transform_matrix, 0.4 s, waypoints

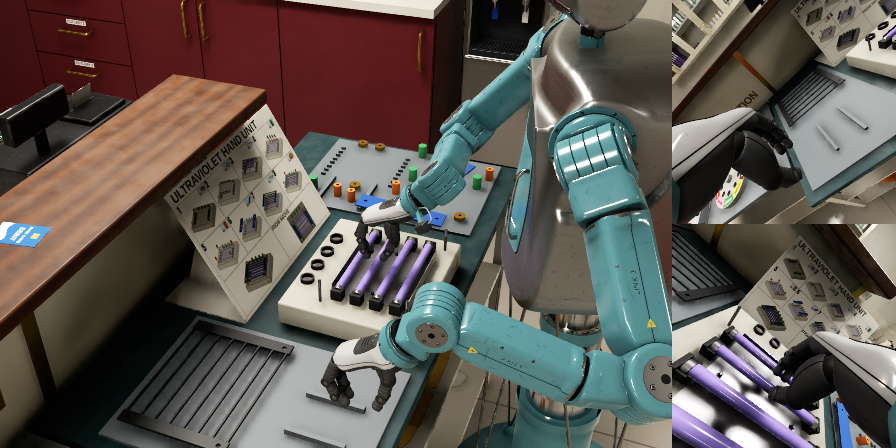R 391 -46 107, 9 -2 -100, 96 -26 9, 16, tips 15 32 124, 24 62 126, 6 63 125. L 349 441 203, 0 0 -100, -98 18 0, 30, tips 15 -24 124, 23 -69 125, 7 -70 125. Base. Camera 227 1266 1070, 15 -81 -56, -99 -17 -2
right matrix: 0.259 0.962 0.088 0.391 0.966 -0.259 -0.015 -0.046 0.008 0.089 -0.996 0.107; gripper: 0.016; thumb: 0.015 0.032 0.124; index: 0.024 0.062 0.126; middle: 0.006 0.063 0.125
left matrix: -0.178 -0.984 -0.001 0.349 -0.984 0.178 -0.003 0.441 0.003 0.001 -1.000 0.203; gripper: 0.030; thumb: 0.015 -0.024 0.124; index: 0.023 -0.069 0.125; middle: 0.007 -0.070 0.125
base: 0.000 0.000 0.000

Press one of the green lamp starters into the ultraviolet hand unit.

right matrix: 0.259 0.963 0.081 0.427 0.966 -0.258 -0.014 -0.114 0.007 0.082 -0.997 0.153; gripper: 0.027; thumb: 0.015 0.026 0.124; index: 0.024 0.069 0.126; middle: 0.006 0.068 0.125
left matrix: -0.179 -0.984 0.008 0.349 -0.984 0.179 -0.003 0.440 0.002 -0.008 -1.000 0.203; thumb: 0.015 -0.025 0.124
